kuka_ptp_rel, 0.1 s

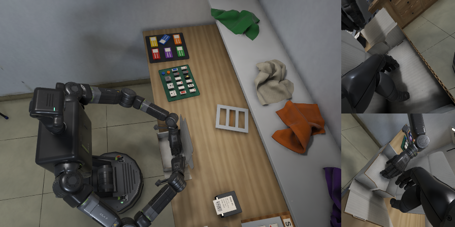R joints 52 43 -56 89 90 -58 -66, 512 -151 945, 31 8 -95, -1 100 8, 39, tips 15 20 124, 21 75 125, 4 73 125, -13 74 121, -28 76 109. L joints 52 14 -62 57 83 -61 -62, 507 11 817, 0 -1 -100, -4 100 -1, 73, tips 16 -3 124, 21 -91 125, 4 -91 125, -13 -91 122, -27 -93 108. Torso joints 375. Base. Camera 363 -472 2234, 11 46 -88, 98 -17 3

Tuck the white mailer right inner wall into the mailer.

R: PTP_REL {A1 -1.17, A2 1.43, A3 2.24, A4 -3.39, A5 5.03, A6 -2.83, A7 -4.19}
R: GRIP(46.1)
R: SET_thumb({thumb_x 0.0, thumb_y 1.7, thumb_z 0.0})
R: SET_index({index_x 0.0, index_y -1.9, index_z 0.0})
R: SET_middle({middle_x 0.0, middle_y -1.9, middle_z 0.0})
R: SET_ring({ring_x 0.0, ring_y -1.9, ring_z 0.0})
R: SET_little({little_x -0.1, little_y -1.5, little_z 0.0})
L: GRIP(72.3)
